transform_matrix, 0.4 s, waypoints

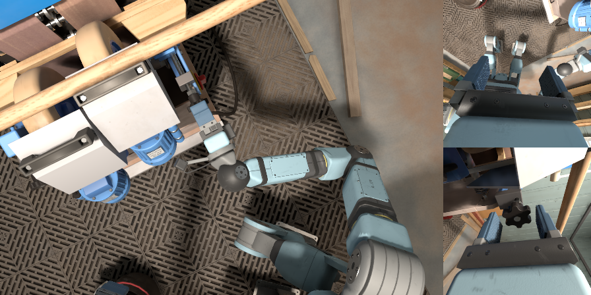R 489 -496 38, 71 -70 0, 0 0 100, 64. L 505 -78 262, 0 0 -100, 0 -100 0, 94. Camera 402 -383 889, 1 -5 -100, -95 -31 0
right matrix: 0.703 0.003 0.711 0.489 0.711 -0.002 -0.703 -0.496 0.000 1.000 -0.003 0.038; gripper: 0.064
left matrix: 1.000 0.000 0.000 0.505 0.000 -1.000 0.000 -0.078 0.000 0.000 -1.000 0.262; gripper: 0.094

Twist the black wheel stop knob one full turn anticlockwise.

right matrix: 0.703 0.003 0.711 0.500 0.711 -0.002 -0.703 -0.507 -0.001 1.000 -0.004 0.038; gripper: 0.024
